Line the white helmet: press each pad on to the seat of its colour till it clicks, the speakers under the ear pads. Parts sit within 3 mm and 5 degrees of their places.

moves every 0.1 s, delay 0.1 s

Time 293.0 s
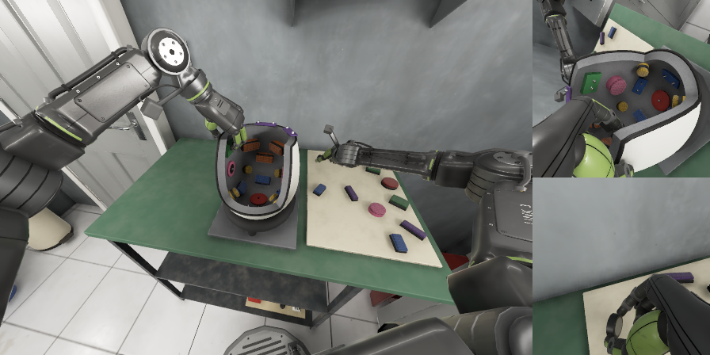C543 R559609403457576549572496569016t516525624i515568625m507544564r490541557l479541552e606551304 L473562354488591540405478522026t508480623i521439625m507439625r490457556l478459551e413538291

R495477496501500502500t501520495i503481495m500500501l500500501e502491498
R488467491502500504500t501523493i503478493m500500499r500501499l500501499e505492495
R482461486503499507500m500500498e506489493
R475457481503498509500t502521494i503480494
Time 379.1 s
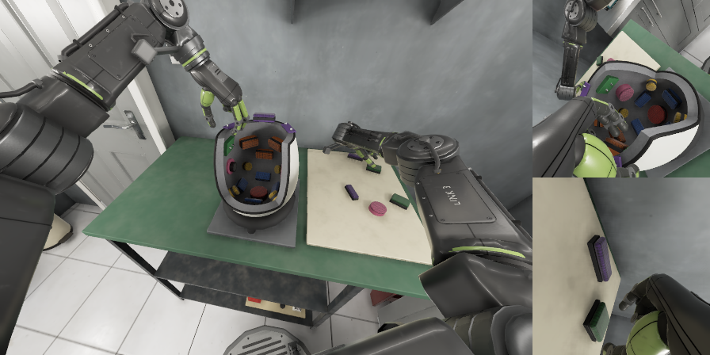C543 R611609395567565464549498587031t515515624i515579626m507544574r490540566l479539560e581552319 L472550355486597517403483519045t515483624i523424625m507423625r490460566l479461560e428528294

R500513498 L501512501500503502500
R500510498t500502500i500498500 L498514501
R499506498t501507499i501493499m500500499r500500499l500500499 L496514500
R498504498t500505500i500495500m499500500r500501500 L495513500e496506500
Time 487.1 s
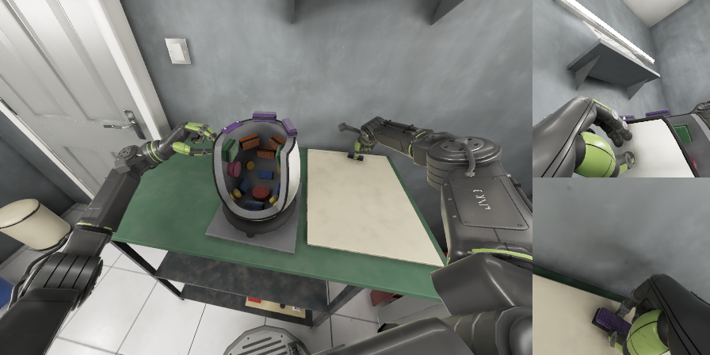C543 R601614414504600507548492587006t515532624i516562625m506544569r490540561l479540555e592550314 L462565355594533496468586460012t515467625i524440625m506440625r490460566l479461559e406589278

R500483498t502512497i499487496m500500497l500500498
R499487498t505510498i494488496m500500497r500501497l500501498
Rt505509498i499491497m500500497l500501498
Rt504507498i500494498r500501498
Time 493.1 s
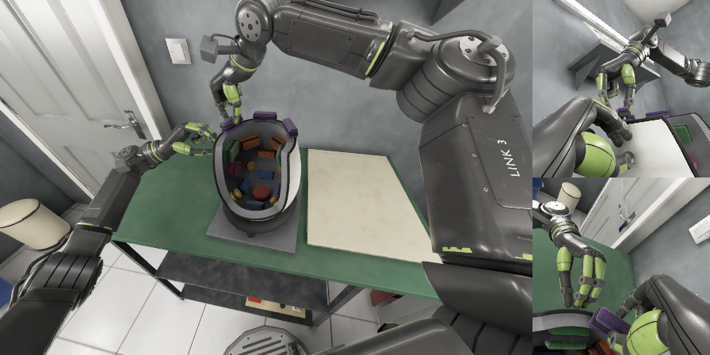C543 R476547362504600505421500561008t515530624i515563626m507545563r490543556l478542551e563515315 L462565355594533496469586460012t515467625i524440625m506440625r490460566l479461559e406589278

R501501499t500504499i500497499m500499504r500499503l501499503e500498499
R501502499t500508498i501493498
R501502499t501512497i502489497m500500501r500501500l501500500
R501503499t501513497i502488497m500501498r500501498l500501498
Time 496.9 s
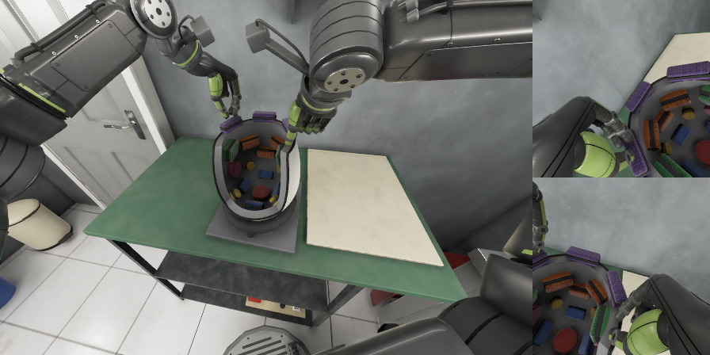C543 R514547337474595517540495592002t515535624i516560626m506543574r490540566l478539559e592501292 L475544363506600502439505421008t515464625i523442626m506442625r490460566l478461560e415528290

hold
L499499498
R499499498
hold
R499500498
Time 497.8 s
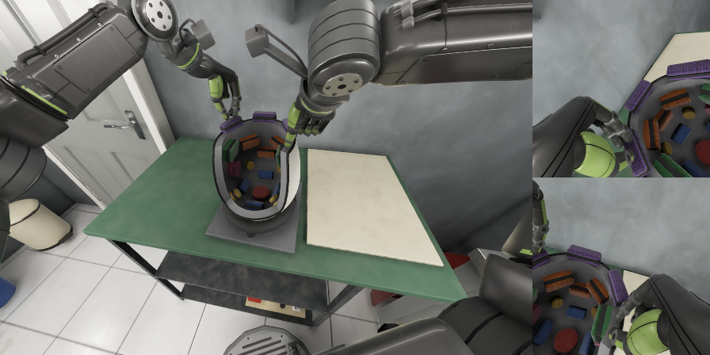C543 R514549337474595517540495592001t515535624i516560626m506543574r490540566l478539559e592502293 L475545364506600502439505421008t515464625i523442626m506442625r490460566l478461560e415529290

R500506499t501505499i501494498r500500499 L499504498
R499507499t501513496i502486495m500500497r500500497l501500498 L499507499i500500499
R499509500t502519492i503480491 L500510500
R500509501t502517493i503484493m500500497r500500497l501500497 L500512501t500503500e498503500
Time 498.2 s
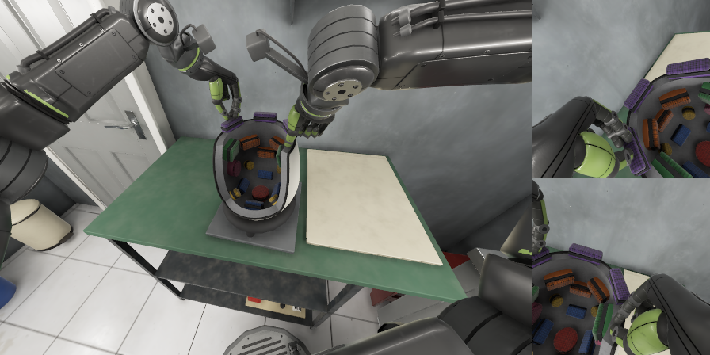C543 R513550337474595517540495592000t516541622i517552623m506544572r490540564l479539558e592502294 L475546364506600503439506421005t515462624i523442625m506442625r490460566l478461560e415530291

R501510502t501513495i503486494m500500497r500500497 L500513501t500504501
R501511502t501514494i503485493m500500497r500500497l501500498 L500514501
Rt500513495m500500497r500500497l500500498 Lt500502501i500499500
Rt497490504i496506502m500500505r500500502l500500504 L501514502t501497499i500502499m500503499r500500498l501500499
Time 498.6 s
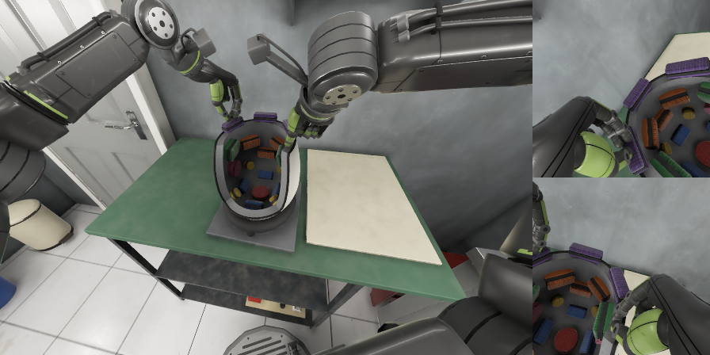C543 R514550337473595518540494592000t518544621i520552624m506544569r490540561l479540556e592503295 L475546365507600503439507421004t515461623i523442625m506442625r490460566l478461560e414530292

Rt497488504r500500504 Lt502491497i499505499m499506498r500500497l501500497
Rt497487504 Lt502489496i499507498m499507497
R501511502t497486504i498505502l500500501 L501512503t502489496i499506498r500500497
R500508502t497485504i498506502r500500502 L499508501t499510503i501496502m501495502r500500502l500500502
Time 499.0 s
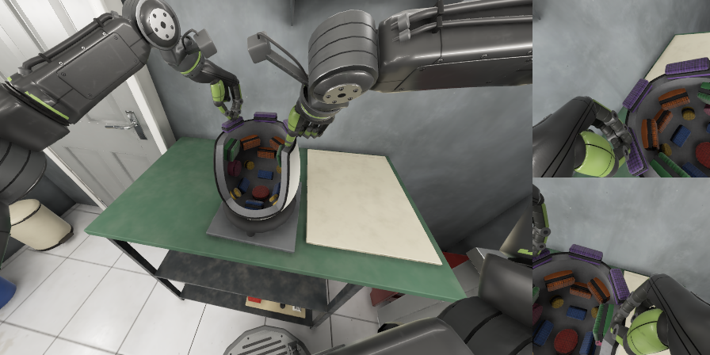C543 R514550338473595518540494592000t517541622i517554624m506544574r490540564l479539560e592503295 L476547365507600503439507421000t516455621i523446623m506447623r490460564l479460557e414530291

R499503501t496485504i498507502 L497503500r500500502l500500502
R498501499t495485503i497507501 L498500500i501494503
Rt495485503 Lt500509503i501494503r500500501l500500501
R499502498i499501500 Lt499507502i501494502m500498501
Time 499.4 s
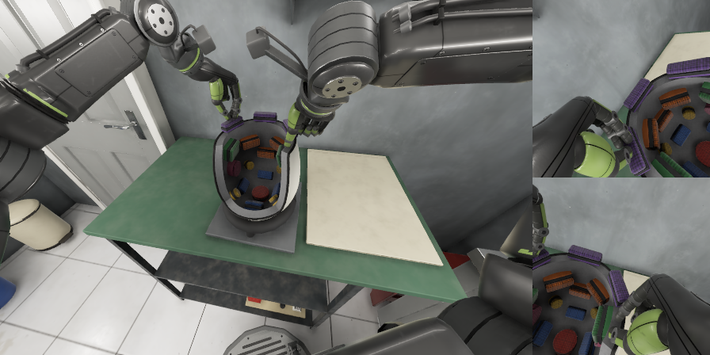C543 R514549337474595517540495592002t515535625i515561626m506544574r490540566l479539560e592502293 L475546364506600502439506421003t515461623i523443625m507442625r490460565l479461559e415529290

Ri500498500 Lt499507502
R499499498500500500500t497491501 L499499498500500500500
Rt497493501 Lt499506502i501496501m500501500
Rt498497500i500499499
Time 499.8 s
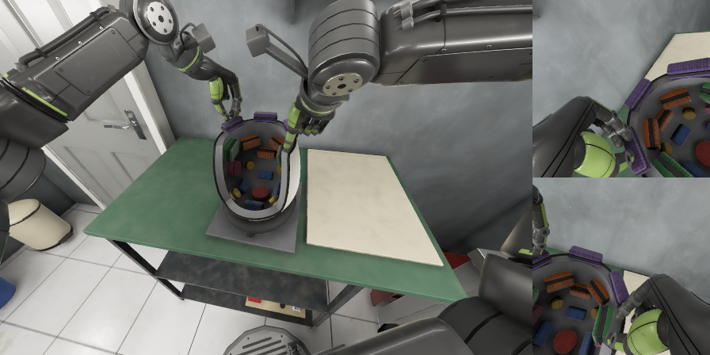C543 R513548337474595517540495592009t513527626i516559626m506544574r490540566l479539560e592502293 L475546364506600502439506421011t515466625i524439626m507441625r490460566l479461559e415529290

Rt499500500 Li500501500
Rt499502499 Li499503499
Rt500503499 Lt500502500
R500498499t500505499 L499498498
R500495498500500499500t501503499i500502501 L499494498t500504500i500499500m500498500
R501489497t501503499 L498488498t500502500
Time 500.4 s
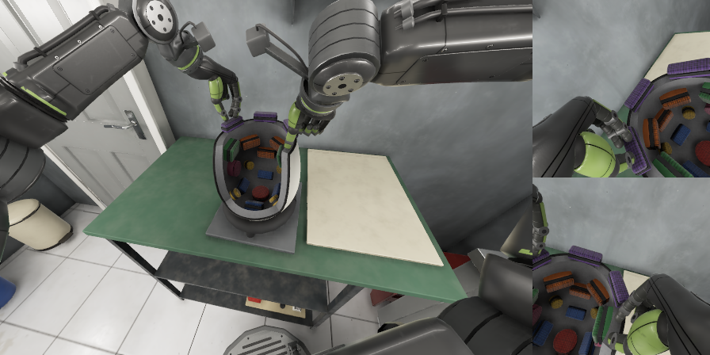C543 R514548337474595516540495592006t513530625i516558625m506544574r490540566l479539560e592502293 L475545364506600502439505421011t515468625i523441626m507442625r490460566l479461559e415529290

R502483497t501499499i499504500 L496482498t500501499i500497500m500496500
R509479495t501498500i499504500 L489479499t500502499i500496500m500495500
R518476491t501498500 L480476500t500500499i500497500m500497500
R527478488t501494500i500508500 L470478502t500506500i500493500m500492500
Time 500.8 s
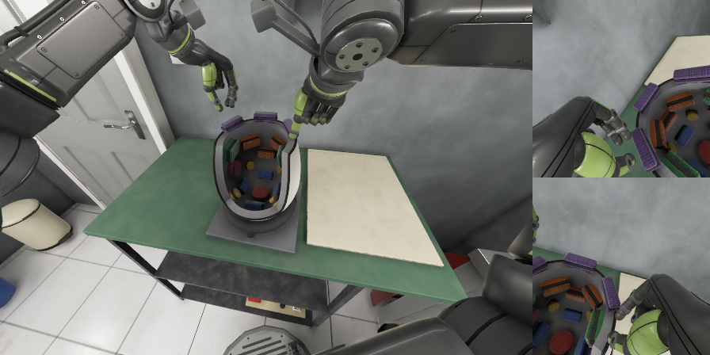C543 R517541336475595517540495592008t515530625i515562626m506544574r490540566l479539560e594501291 L472538364506600502439505421018t515470624i524437626m507437625r490460566l479461559e416525289

R533483486t500498500i500503500 L464482503t500503500i500497500m500497500
R535488485t500490500i500510500 L461488503t500510500i500490500m500490500
R535492485t500497500i500502500e528524489 L460493504t500503500i500498500m500498500
R531496487t500491500i500509500 L464496503t500509500i500491500m500491500
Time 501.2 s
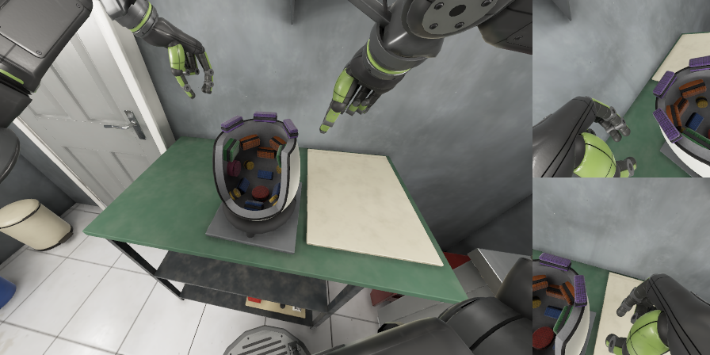C543 R532534330474595517540494592017t515524625i515570626m506544574r490540566l479539560e605507284 L456531366507600502439506421031t515476624i524430626m507430625r490460566l479461559e415523288

R525498489t500494500 L471498502
R517498491 L480499501
R510499494 L487499500
R505499497 L493499499
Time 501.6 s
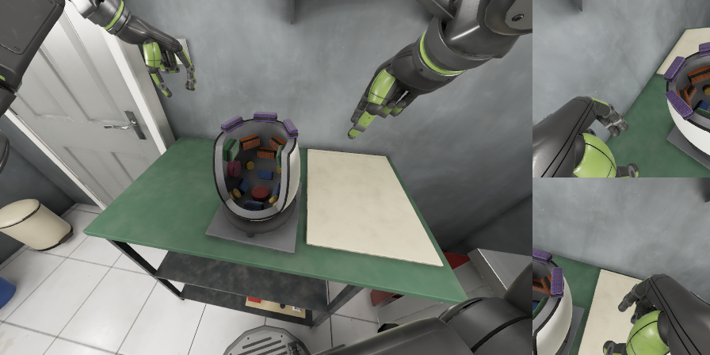C543 R542534326475595517540494592027t515518625i515576626m506544574r490540566l479539560e614516279 L445531367507600502439506421044t514483624i524423626m507423625r490460566l479461559e413523287

R501499498
hold
hold
hold
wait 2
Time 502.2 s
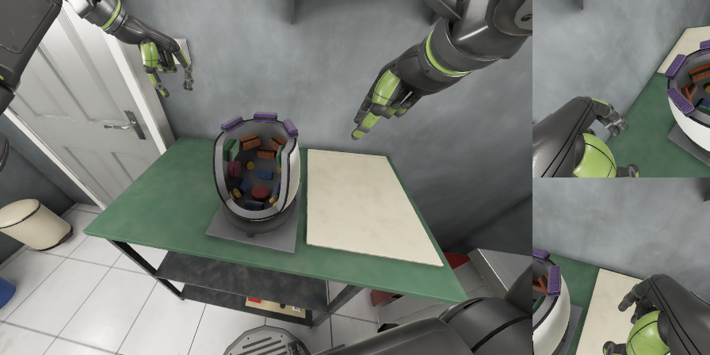C543 R543534326475595517540495591028t515517625i515577626m506544574r490540566l479539560e615517279 L444531368506600502439505421045t514483624i524423626m507423625r490460566l479461559e413522287

L500499498
hold
hold
hold
hold
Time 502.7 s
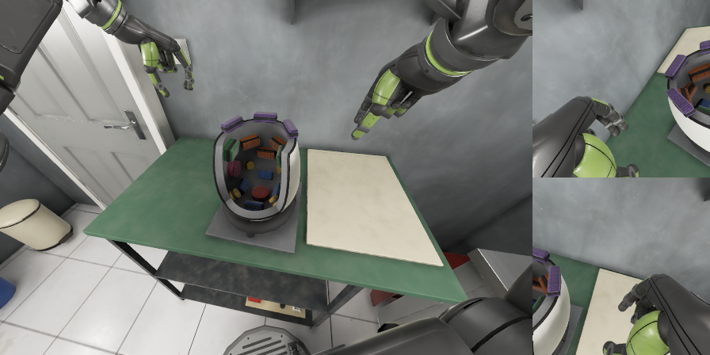C543 R543534326475595517540495591028t515517625i515577626m506544574r490540566l479539560e615517279 L444530368506600502439505421045t514483624i524423626m507423625r490460566l479461559e413522287

hold
hold
hold
hold
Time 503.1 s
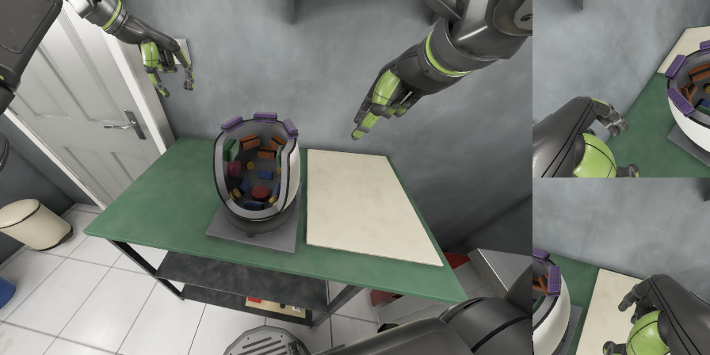C543 R543534326475595517540495591028t515517625i515577626m506544574r490540566l479539560e615517279 L444531368506600502439505421045t514483624i524423626m507423625r490460566l479461559e413522287

done
